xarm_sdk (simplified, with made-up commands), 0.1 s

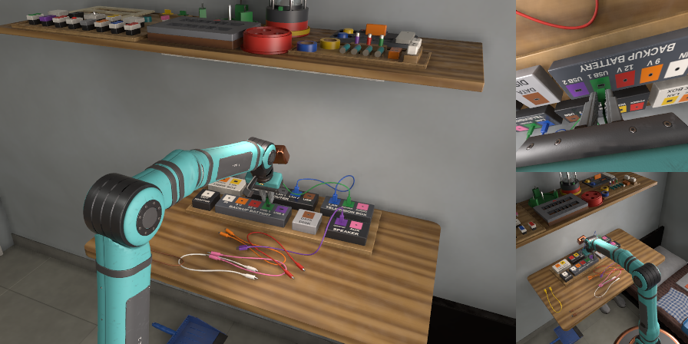R 781 114 85, 38 10 -92, -26 96 0, 15. Base. Camera -248 -594 864, 71 52 -48, 59 -81 1
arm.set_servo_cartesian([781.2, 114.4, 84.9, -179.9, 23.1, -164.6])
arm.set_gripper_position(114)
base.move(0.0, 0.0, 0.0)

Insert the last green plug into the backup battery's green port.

arm.set_servo_cartesian([781.6, 114.4, 73.9, -180.2, 22.4, -164.8])
arm.set_gripper_position(42)
base.move(0.0, 0.1, 0.0)
